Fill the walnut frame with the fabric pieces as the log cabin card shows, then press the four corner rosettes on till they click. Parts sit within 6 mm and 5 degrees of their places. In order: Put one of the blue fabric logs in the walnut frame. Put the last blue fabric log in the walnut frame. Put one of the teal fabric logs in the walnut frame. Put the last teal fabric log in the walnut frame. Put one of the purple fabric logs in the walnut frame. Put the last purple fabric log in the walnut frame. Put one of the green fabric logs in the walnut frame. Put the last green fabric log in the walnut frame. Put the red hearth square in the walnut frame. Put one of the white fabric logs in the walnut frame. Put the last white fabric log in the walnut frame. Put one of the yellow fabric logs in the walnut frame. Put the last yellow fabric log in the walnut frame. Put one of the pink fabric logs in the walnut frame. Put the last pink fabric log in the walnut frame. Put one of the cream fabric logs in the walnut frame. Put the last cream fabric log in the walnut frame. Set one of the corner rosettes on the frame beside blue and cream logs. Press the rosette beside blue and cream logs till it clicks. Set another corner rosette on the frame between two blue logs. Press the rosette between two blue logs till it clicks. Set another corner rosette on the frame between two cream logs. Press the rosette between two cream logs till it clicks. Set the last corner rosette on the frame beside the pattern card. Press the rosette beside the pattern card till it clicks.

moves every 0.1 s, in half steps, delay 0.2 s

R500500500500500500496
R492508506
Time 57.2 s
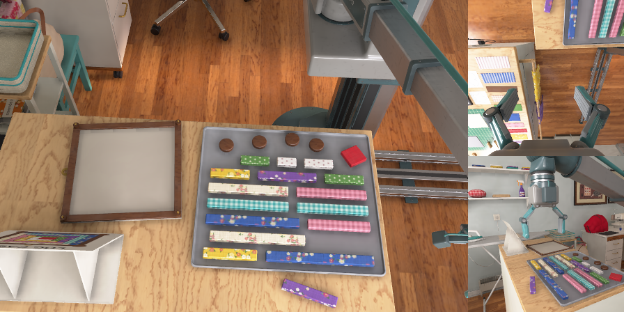C557 R620728334500600500503500600096e617677358

R479522514500500500488
R457544526
R438564538500500500490
R420582549
R412592555500500500488
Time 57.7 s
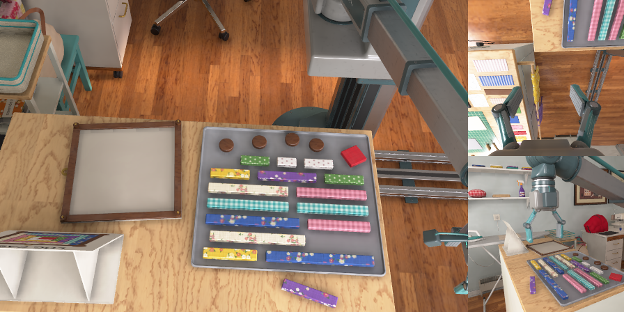C557 R616732336500600500503500600082e614680360

R408594557
R407596558500500500489
R405596560
R405596560500500500489
R405598560
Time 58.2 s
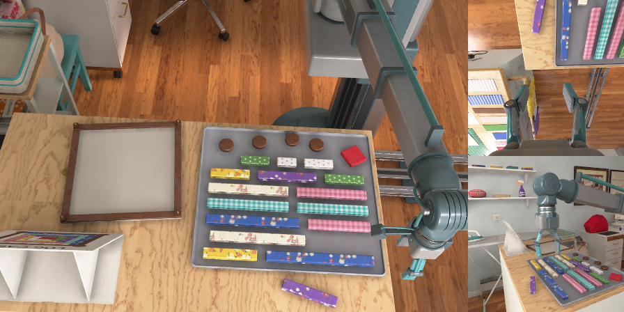C557 R598750347500600500503500600060e599696371

R407598558500500500488
R407598558
R407596558500502500491
R409590555
R420582549
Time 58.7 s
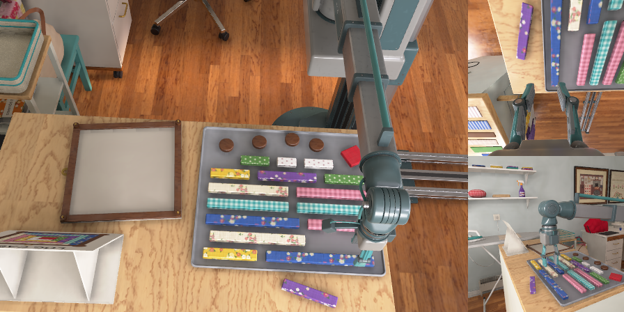C557 R579770359501600500503500600041e582713383

R438562538
R460542526
R478522515
hold
R496504502
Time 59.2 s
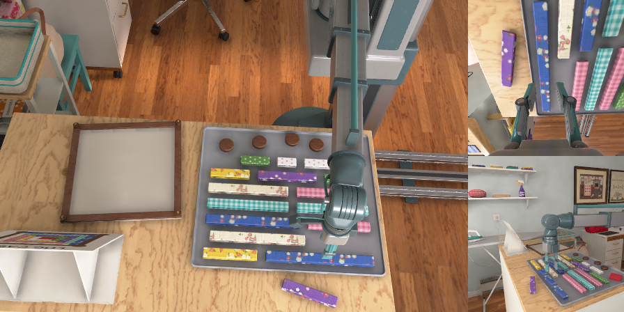C557 R566783367501600500504500600037e569727392

hold
hold
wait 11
R500520497
R501542496
R502568491
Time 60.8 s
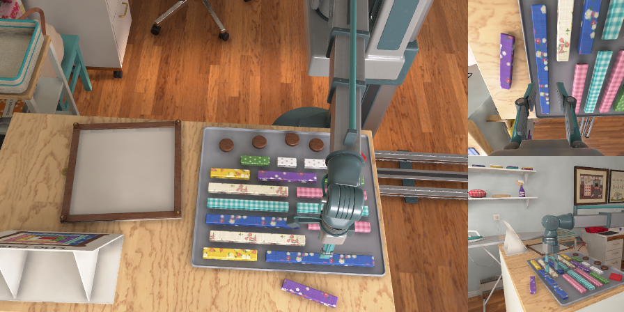C557 R565784368500600500504500600037e568728393

R504578490
R502568491
R501548496
hold
R500510500
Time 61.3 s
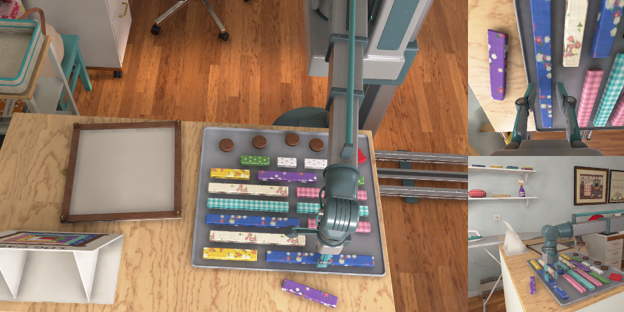C557 R565796366501600500504500600037e569738391

hold
R500500500500500500484
R500500500
hold
hold
hold
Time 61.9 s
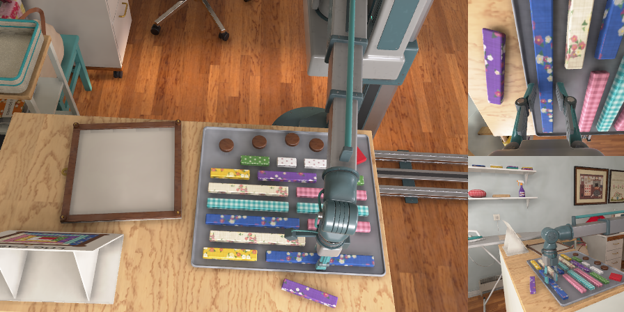C557 R565799366500600500504500600037e569741391

hold
R500496500500500500490
R500480500500500500490
R494460503499502501490
R474440517499510501500
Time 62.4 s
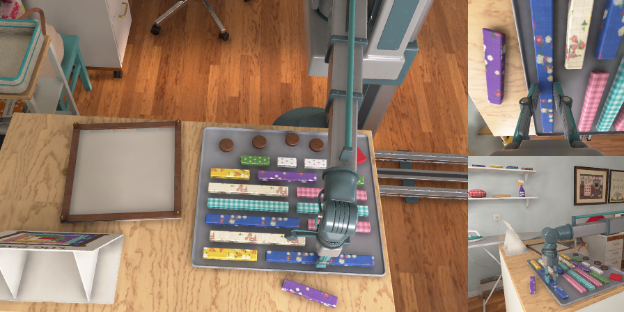C557 R565799366500600500504500600026e569741391

R446432535500522500500
R416446556500534500500
R396466570500542500500
R385488576500548500500
R381498578501550501500
